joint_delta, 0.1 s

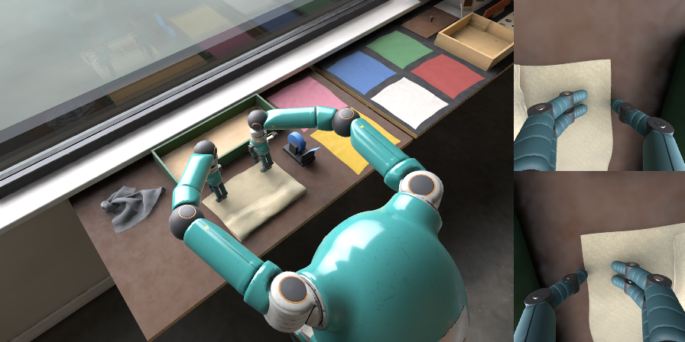R joints 112 39 -84 60 -84 83 45, 624 -95 18, -5 0 -100, -100 -1 5, 33, tips 0 -26 145, 12 25 146, -12 25 147. L joints 113 44 -87 66 -81 80 46, 617 120 17, -5 -1 -100, 100 0 -5, 32, tips 0 25 145, 12 -25 146, -12 -25 146. Torso joints 369. Base. Camera -69 425 1119, 49 -35 -80, -61 -79 -2

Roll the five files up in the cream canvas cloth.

R497496499493501500495499t500501501i500499500m500499500 L497496500492501500495502t500502501i500501500m500500500
